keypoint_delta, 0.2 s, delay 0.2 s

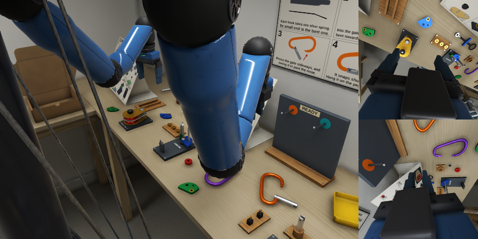R 226 431 785, 11 97 22, -83 21 -52, 23. L -146 435 1142, 0 100 0, 80 0 -60, 94. Base. Camera 652, -2 49 87, 100 4 0

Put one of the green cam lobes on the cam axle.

R497499502502501499502501499 L498501502500499499500500499 B504563466
